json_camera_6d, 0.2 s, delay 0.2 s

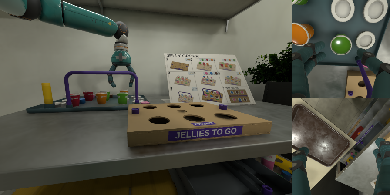R 371 -119 -18, 0 99 17, -73 -11 67, 126, tips 0 -75 146, 12 74 147, -12 74 147. L -116 -65 508, 0 99 16, 99 -2 13, 62, tips 0 40 146, 12 -39 147, -12 -39 147. Base. Head 43 9. Camera 121, 0 -99 -16
{"right": {"position": [0.371, -0.119, -0.018], "rotation": [-0.684, 0.120, -0.719, -0.729, -0.115, 0.675], "gripper": 0.126, "thumb": [0.000, -0.075, 0.146], "index": [0.012, 0.074, 0.147], "middle": [-0.012, 0.074, 0.147]}, "left": {"position": [-0.116, -0.065, 0.508], "rotation": [-0.134, -0.161, 0.978, 0.991, -0.019, 0.133], "gripper": 0.062, "thumb": [0.000, 0.040, 0.146], "index": [0.012, -0.039, 0.147], "middle": [-0.012, -0.039, 0.147]}, "base": [0.000, 0.000, 0.000], "head": [0.751, 0.164]}

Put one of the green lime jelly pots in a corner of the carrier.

{"right": {"position": [0.371, -0.119, -0.019], "rotation": [-0.684, 0.120, -0.719, -0.729, -0.114, 0.675], "gripper": 0.126, "thumb": [0.000, -0.075, 0.146], "index": [0.012, 0.074, 0.147], "middle": [-0.012, 0.074, 0.147]}, "left": {"position": [-0.118, -0.059, 0.510], "rotation": [-0.151, -0.161, 0.975, 0.988, -0.022, 0.150], "gripper": 0.063, "thumb": [0.000, 0.041, 0.146], "index": [0.012, -0.039, 0.147], "middle": [-0.012, -0.039, 0.147]}, "base": [0.000, 0.000, 0.000], "head": [0.750, 0.164]}
